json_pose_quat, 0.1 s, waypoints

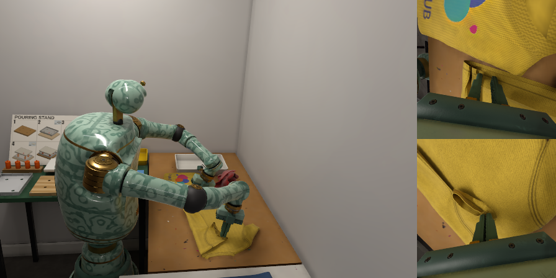R 523 -59 31, -21 -3 -98, 98 -5 -21, 2. L 401 230 26, -40 -6 -92, 90 16 -40, 20. Base. Camera 357 -1231 878, 6 94 -34, 100 -4 7
{"right": {"position": [0.523, -0.059, 0.031], "rotation": [0.059, -0.720, -0.686, 0.087], "gripper": 0.002}, "left": {"position": [0.401, 0.230, 0.026], "rotation": [0.134, -0.629, -0.750, 0.155], "gripper": 0.020}, "base": [0.000, 0.000, 0.000]}

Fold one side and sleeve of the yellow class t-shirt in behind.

{"right": {"position": [0.524, -0.059, 0.029], "rotation": [0.058, -0.720, -0.686, 0.083], "gripper": 0.000}, "left": {"position": [0.411, 0.230, 0.025], "rotation": [0.128, -0.630, -0.751, 0.150]}}
